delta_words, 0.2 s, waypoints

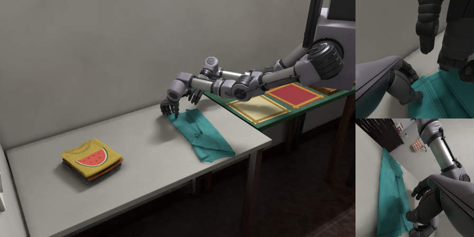R 75 813 1500, -45 85 -27, -15 -37 -92, 40, tips 15 20 124, 23 74 125, 5 75 126, -13 75 122, -34 75 109. L -36 886 1498, 9 99 5, 46 0 -89, 31, tips 15 -24 125, 22 -69 125, 5 -69 125, -13 -69 122, -33 -70 109. Base. Camera 1703, -1 52 85, 100 2 0

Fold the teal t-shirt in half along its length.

R right 0 open 1t500500500i500500501m500500500r500500500l500500499 L right 3 down 2 near 2 tipaway 0 close 9t500494500i500505500m500505500r500505500l501505500 B500500500
